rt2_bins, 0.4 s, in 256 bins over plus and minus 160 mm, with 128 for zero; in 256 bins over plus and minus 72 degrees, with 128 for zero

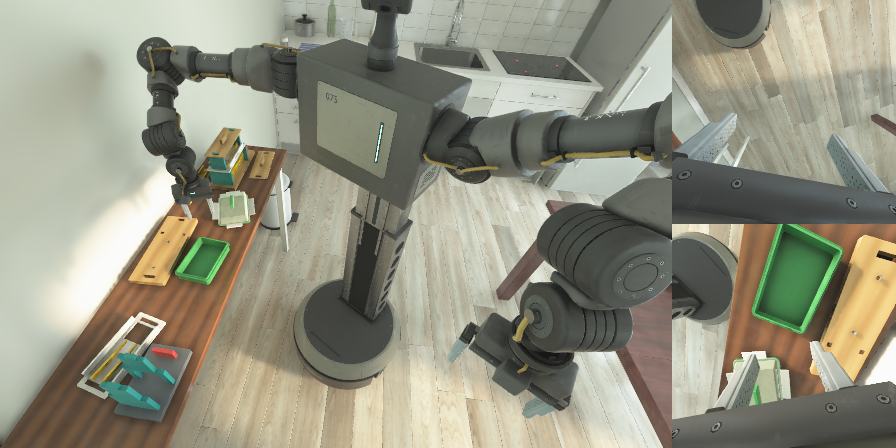R 361 -426 175, -1 0 -100, 89 -45 -1, 62. L 377 480 433, 0 0 -100, 0 100 0, 110. Base. Camera 671 379 936, -55 -42 -72, -64 76 5

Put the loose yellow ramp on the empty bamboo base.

0 104 48 137 128 128 104 110 128 128 128 128 128 128 0 128 128 128
